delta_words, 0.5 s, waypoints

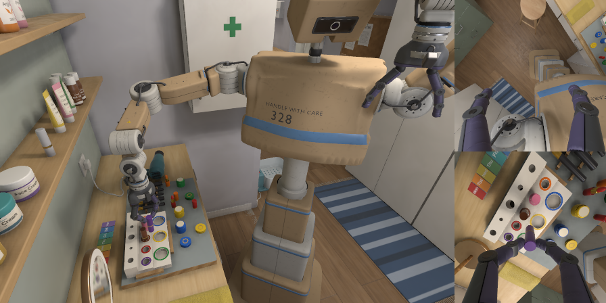R -281 660 605, 1 100 1, 64 -1 76, 15, tips 0 -16 146, 0 15 146. L 417 233 558, 0 100 0, -93 0 38, 126, tips 0 75 146, 0 -74 147. Base. Camera 1620, 0 54 84, 100 1 0

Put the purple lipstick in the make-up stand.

R left 6 down 41 near 85 tipaway 0 close 15t500510496i500485494 L right 1 near 1 tipaway 0 B500500500
